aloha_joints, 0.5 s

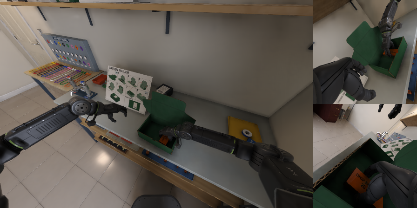R joints 44 41 -77 101 50 -39 3, 457 -59 17, 3 4 -100, 53 85 5, 45, tips 13 9 105, 20 67 105, 6 67 105, -9 35 47, -18 35 43. L joints 46 65 -53 112 89 -48 -23, 490 200 192, 10 -14 -99, -53 83 -17, 48, tips 13 -9 104, 18 -70 105, 3 -70 105, -11 -71 102, -23 -72 92. Torso joints 841. Base. Head 0 45. Camera 135 1 653, 71 0 -71, 0 -100 0
[0.797, 1.136, -0.925, 1.951, 1.550, -0.834, -0.407, 0.60, 0.013, -0.009, 0.104, 0.018, -0.070, 0.105, 0.003, -0.070, 0.105, -0.011, -0.071, 0.102, -0.023, -0.072, 0.092, 0.761, 0.711, -1.345, 1.764, 0.873, -0.673, 0.060, 0.56, 0.013, 0.009, 0.105, 0.020, 0.067, 0.105, 0.006, 0.067, 0.105, -0.009, 0.035, 0.047, -0.018, 0.035, 0.043, 0.841, 0.000, 0.000, 0.000, -0.005, 0.783]

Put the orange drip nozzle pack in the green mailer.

[0.797, 1.136, -0.925, 1.951, 1.550, -0.835, -0.406, 0.60, 0.013, -0.008, 0.104, 0.017, -0.069, 0.105, 0.004, -0.070, 0.105, -0.011, -0.070, 0.102, -0.023, -0.072, 0.091, 0.759, 0.715, -1.345, 1.763, 0.873, -0.670, 0.058, 0.64, 0.013, 0.006, 0.105, 0.020, 0.071, 0.105, 0.006, 0.070, 0.106, -0.009, 0.036, 0.047, -0.018, 0.034, 0.044, 0.841, 0.000, 0.000, 0.000, -0.005, 0.783]
